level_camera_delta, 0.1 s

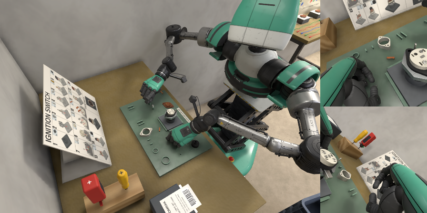R -58 655 612, -45 79 -41, -30 -57 -76, 2, tips 17 34 106, 18 60 108, 6 43 74, -9 40 66, -22 39 59. L 73 736 478, -11 94 32, 90 -4 43, 1, tips 17 -36 106, 18 -59 108, 7 -44 74, -10 -40 66, -21 -39 60. Base. Camera 745, 0 74 67, 100 0 0

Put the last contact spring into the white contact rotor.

R500500500500500500501t500500500i500500500m500500501r500500500l500500500 L501501500500500500499t500499499i500502499m500500498r500500499l500500498 B500500500
